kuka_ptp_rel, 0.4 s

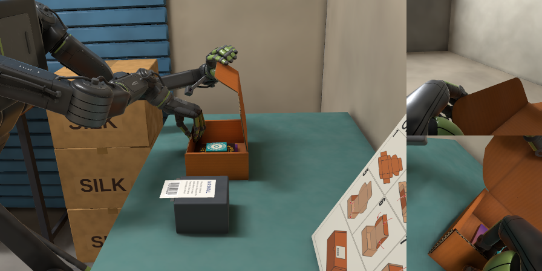R joints 66 -7 -93 76 21 -76 83, 498 164 827, 15 2 -99, 97 17 15, 0, tips 16 40 123, 23 52 126, 4 51 124, -13 48 122, -27 49 109. L joints 40 13 11 56 115 -83 -116, 613 177 1016, 62 -77 -15, 29 41 -86, 55, tips 17 -15 125, 21 -87 126, 4 -84 125, -12 -81 121, -27 -83 109. Torso joints 412. Base. Camera 667 -978 1297, -11 92 -38, 99 10 -5

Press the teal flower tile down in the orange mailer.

R: GRIP(0.1)
L: PTP_REL {A1 -2.24, A2 -0.40, A3 0.71, A4 -3.93, A5 0.49, A6 -3.08, A7 -6.23}
L: GRIP(62.3)
L: SET_thumb({thumb_x -0.5, thumb_y 5.3, thumb_z 0.0})
L: SET_index({index_x -0.8, index_y -1.4, index_z -0.5})
L: SET_middle({middle_x 0.0, middle_y -2.8, middle_z 0.0})
L: SET_ring({ring_x 0.0, ring_y -5.2, ring_z 0.0})
L: SET_little({little_x -0.9, little_y -5.0, little_z 0.0})
